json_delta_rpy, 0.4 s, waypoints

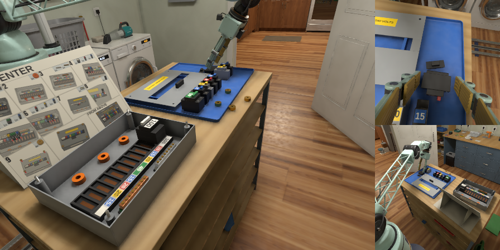R 818 547 948, -50 -1 -87, -2 100 0, 84. Base. Camera 1305 -487 1312, -46 69 -55, 86 51 -9

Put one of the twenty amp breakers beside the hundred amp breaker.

{"arm": {"position": {"x": 1.8, "y": -1.7, "z": -21.3}, "rotation": {"roll": 0.2, "pitch": -0.1, "yaw": -0.1}}}
